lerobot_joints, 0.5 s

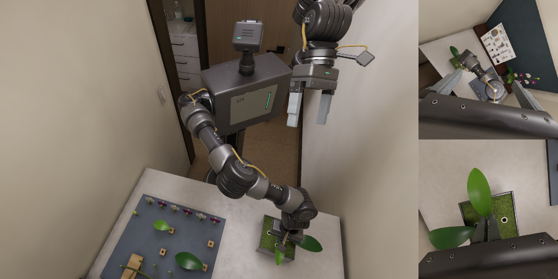R joints 97 -1 -122 69 -65 9 -160, 616 -87 166, 12 -11 -99, -63 -78 1, 5. L joints 166 2 -112 87 -48 40 -152, 459 -57 734, 56 -31 -77, 8 -90 43, 110. Torso joints 870. Base. Camera 684 -368 1096, -58 16 -80, 35 94 -6
{"right_j1.pos": 96.5, "right_j2.pos": -0.9, "right_j3.pos": -122.2, "right_j4.pos": 68.7, "right_j5.pos": -65.4, "right_j6.pos": 8.6, "right_j7.pos": -159.7, "right_grip.pos": 4, "left_j1.pos": 165.7, "left_j2.pos": 2.1, "left_j3.pos": -112.0, "left_j4.pos": 86.7, "left_j5.pos": -48.2, "left_j6.pos": 40.4, "left_j7.pos": -152.3, "left_grip.pos": 100, "t1.pos": 870.1, "forward.pos": 0.0, "left.pos": 0.0, "turn_left.pos": 0.0}

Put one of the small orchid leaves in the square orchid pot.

{"right_j1.pos": 95.6, "right_j2.pos": -1.1, "right_j3.pos": -122.7, "right_j4.pos": 68.0, "right_j5.pos": -64.7, "right_j6.pos": 8.2, "right_j7.pos": -159.9, "right_grip.pos": 0, "left_j1.pos": 165.7, "left_j2.pos": 2.1, "left_j3.pos": -112.0, "left_j4.pos": 86.7, "left_j5.pos": -48.2, "left_j6.pos": 40.4, "left_j7.pos": -152.3, "left_grip.pos": 100, "t1.pos": 870.1, "forward.pos": 0.0, "left.pos": 0.0, "turn_left.pos": 0.0}
